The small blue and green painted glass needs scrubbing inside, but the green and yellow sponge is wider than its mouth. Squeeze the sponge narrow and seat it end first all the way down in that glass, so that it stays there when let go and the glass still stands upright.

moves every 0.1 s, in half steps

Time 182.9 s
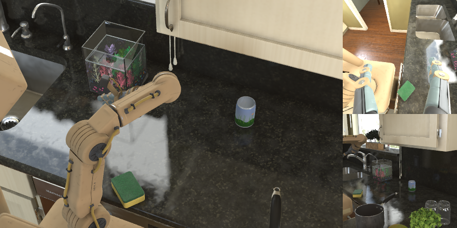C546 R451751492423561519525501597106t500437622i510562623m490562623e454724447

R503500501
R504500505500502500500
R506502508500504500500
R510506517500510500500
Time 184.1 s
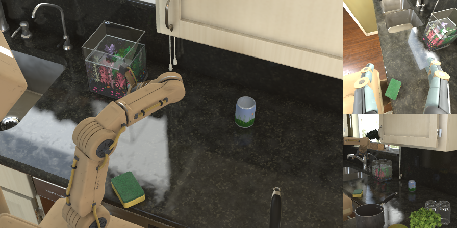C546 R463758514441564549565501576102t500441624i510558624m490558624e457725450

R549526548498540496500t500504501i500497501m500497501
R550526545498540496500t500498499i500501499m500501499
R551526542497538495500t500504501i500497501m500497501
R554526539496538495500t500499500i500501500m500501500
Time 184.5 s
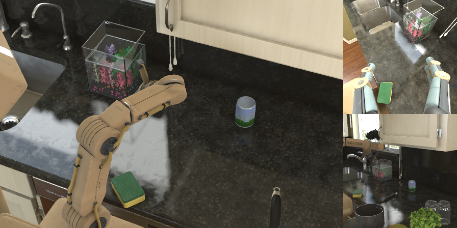C546 R474764524459567562584501555100t500443624i510557624m490557624e459725452

R556528533496540497500t500505501i500497501m500497501
R557530531496540497500t500499499i500501499m500501499
R558528528496538497500t500505501i500496501m500496501
R556530524496538497500t500497499i500502499m500502499
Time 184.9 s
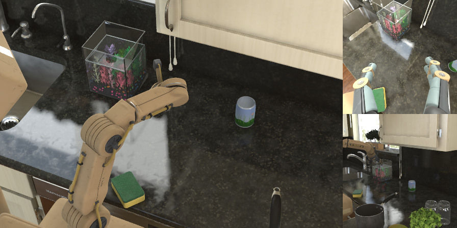C546 R486770531478569569596502529096t500445624i510556625m490556625e461726455

R556530520496538495500t500504500i500497500m500497500
R556530515496538497500t500497498i500501499m500501499
R556532511496538497500t500502500i500499500m500499500
R555532509495538498500t500497499i500503499m500503499
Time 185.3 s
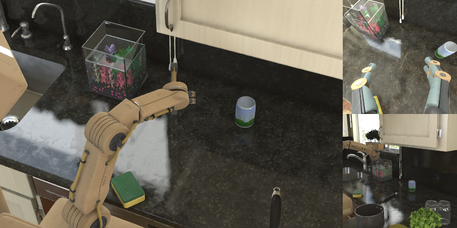C546 R499777534499571570600501501096t500445623i510555624m490555624e463727457

R554532506495538498500t500498499i500502499m500502499
R554532501495538498500t500501500i500500499m500500499
R552532497496538500500t500500499i500501499m500501499
R549532497496538500500t500502500i500499500m500499500
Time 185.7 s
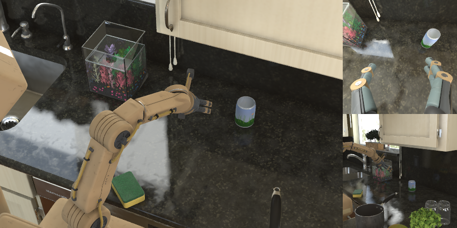C546 R510783535518573566596501473097t500445623i510556623m490556623e465729460

R546532494495536498500t500499499
R540530492496534500500i500498500m500498500
R535528490496530500500i500499500m500499500
R532526489497528499500t500502501i500498501m500498501
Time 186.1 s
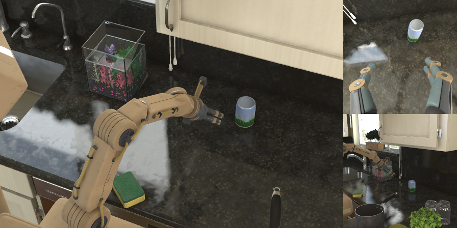C546 R519790533532575557587500451097t500444622i510555623m490555623e466731463

R530524488497528499500t500501500i500499500m500499500
R528524493498524501500t500502500i500498500m500498500
R529526500502520499500t500506501i500495501m500495501
R535530512507514492500t500501500i500499500m500499500
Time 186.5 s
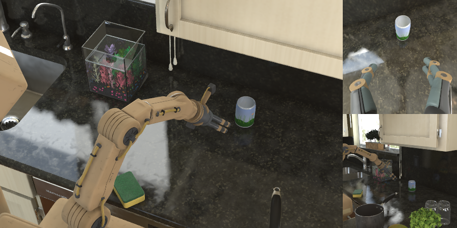C546 R525795532542574552578500437089t500448623i510552624m490552624e468733465

R541534529514508487500t500507501i500495501m500495501
R547536544518504482500t500499499i500500499m500500499
R551538551524504480500t500504500i500497500m500497500
R549540552525502479500t500498499i500502499m500502499
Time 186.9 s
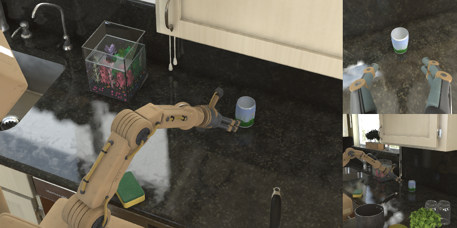C546 R535803543552560560575500434085t500450623i510550624m490550624e474741473

R547540548525500477500t500497500
R539534541522500481500
R528524527515500486500t500498500
R516512515509500491500
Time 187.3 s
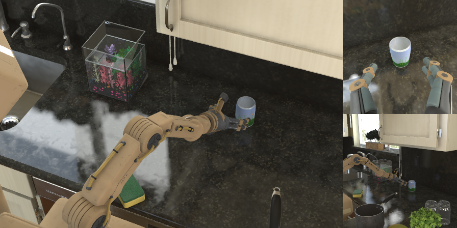C546 R542809551558545567576500434090t500447623i510551623m490551623e480753479

R507504506505500496500
hold
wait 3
R504500498
hold
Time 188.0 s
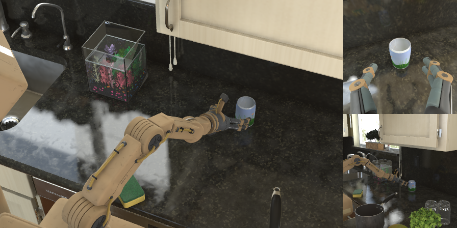C546 R542809551559544568576500435090t500447623i510552623m490552623e480754480

hold
R503500501t500501500i500499500m500499500
R509506509504500498500t500504500i500497500m500497500
R518514518506500495500t500508501i500494501m500494501
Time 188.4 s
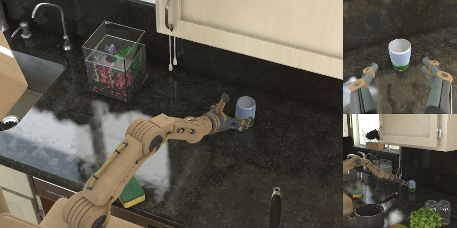C546 R544810552559542569576500435086t500450623i510550623m490550623e481756480

R528522527507500492500t500504500i500496500m500496500
R533524533509500491500t500502500i500497500m500497500
R531520532510500493500t500497499
R526514527508500494500t500501500i500496500m500496500
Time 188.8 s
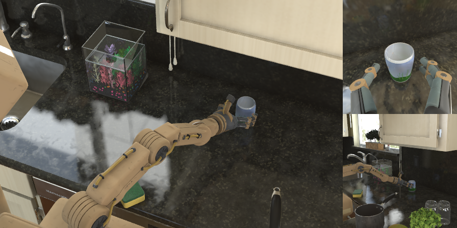C546 R550814559561534571576500435080t500452622i510546623m490546623e484769483

R520508519505502496500t500503500
R512504512503500496500t500502500i500499500m500499500
Rt500505500i500497500m500497500
R503500501502500499500t500501500i500499500m500499500
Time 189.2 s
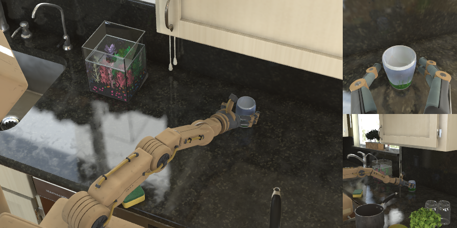C546 R552815562562532572576500434073t500456623i510543623m490543623e485777484

Rt500501500i500498500m500498500
Rt500505500i500495500m500495500
R502500499t500504500
Rt500508500i500495500m500495500
